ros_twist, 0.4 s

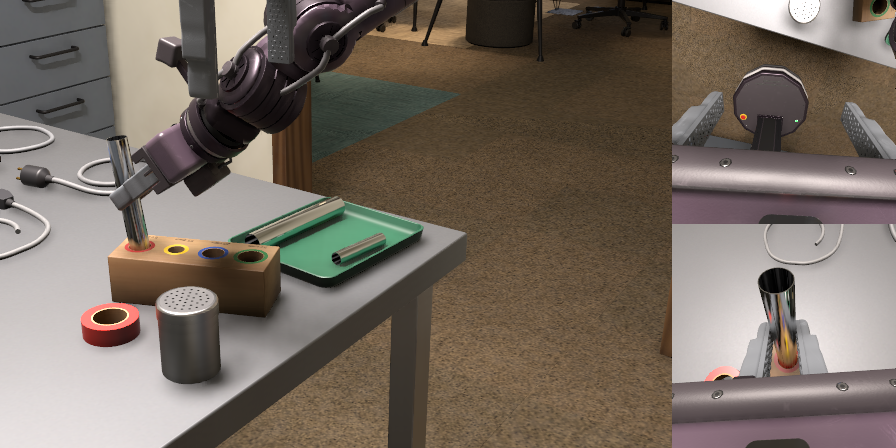R 738 -194 117, 78 0 -62, 0 -100 0, 21. L 510 -48 312, 0 0 -100, 0 -100 0, 110. Camera 154 575 482, 38 -84 -39, -91 -41 0

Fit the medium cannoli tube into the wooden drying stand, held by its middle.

right_twist: {linear: {x: -0.017, y: 0.000, z: -0.012}, angular: {x: -0.01, y: -0.24, z: 0.00}}
right_gripper: {position: 0.000}
left_twist: {linear: {x: 0.000, y: 0.000, z: 0.000}, angular: {x: 0.00, y: 0.00, z: 0.00}}
left_gripper: {position: 0.110}
